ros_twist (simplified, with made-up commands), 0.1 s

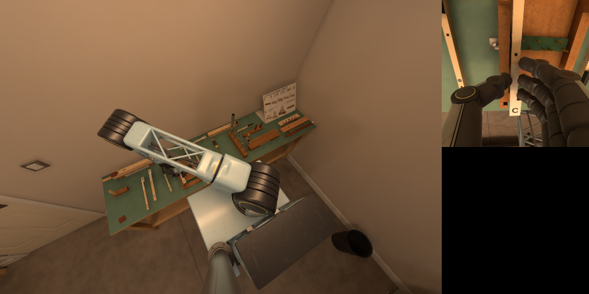R 530 267 86, 1 -9 -100, 2 -100 9, 7, tips 0 -17 176, 30 13 178, 0 13 178, -30 13 178. Base. Camera 0 172 1228, 45 -24 -86, -47 -88 0

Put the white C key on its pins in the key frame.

twist: {linear: {x: 0.002, y: 0.000, z: -0.018}, angular: {x: -0.01, y: -0.01, z: -0.03}}
gripper: {position: 0.000}
thumb: {thumb_x: 0.000, thumb_y: 0.000, thumb_z: 0.000}
index: {index_x: 0.000, index_y: 0.000, index_z: 0.000}
middle: {middle_x: 0.000, middle_y: 0.000, middle_z: 0.000}
ring: {ring_x: 0.000, ring_y: 0.000, ring_z: 0.000}
cmd_vel: {linear: {x: 0.000, y: 0.000}, angular: {z: 0.00}}
